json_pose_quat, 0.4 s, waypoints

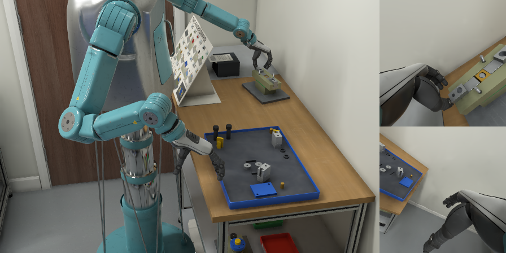R 287 -482 1093, 0 0 -100, 100 0 0, 96, tips 15 -12 123, 21 106 124, 4 106 125. L 471 572 937, 1 0 -100, -87 -49 -1, 34, tips 15 -22 124, 24 -71 126, 6 -71 125. Base. Camera 400 -1545 1888, -11 85 -52, 99 12 -1
{"right": {"position": [0.287, -0.482, 1.093], "rotation": [0.000, -0.707, -0.707, 0.000], "gripper": 0.096, "thumb": [0.015, -0.012, 0.123], "index": [0.021, 0.106, 0.124], "middle": [0.004, 0.106, 0.125]}, "left": {"position": [0.471, 0.572, 0.937], "rotation": [0.002, -0.862, 0.507, -0.002], "gripper": 0.034, "thumb": [0.015, -0.022, 0.124], "index": [0.024, -0.071, 0.126], "middle": [0.006, -0.071, 0.125]}, "base": [0.000, 0.000, 0.000]}

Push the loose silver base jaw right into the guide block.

{"left": {"position": [0.469, 0.575, 0.938], "gripper": 0.047, "thumb": [0.016, -0.014, 0.124], "index": [0.023, -0.079, 0.125], "middle": [0.006, -0.080, 0.125]}}
